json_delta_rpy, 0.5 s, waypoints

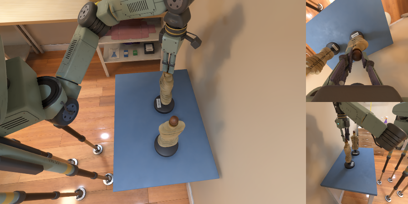R 670 -71 1092, 0 0 -100, 79 61 0, 24. Base. Camera 408 -401 1518, 25 44 -86, 88 -48 1

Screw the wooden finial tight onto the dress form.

{"arm": {"position": {"x": 0.1, "y": -1.3, "z": -2.0}, "rotation": {"roll": -0.1, "pitch": 0.5, "yaw": -65.3}, "grip": 0.12}, "base": {"forward": 0.0, "left": -0.1, "turn_left": 0.0}}
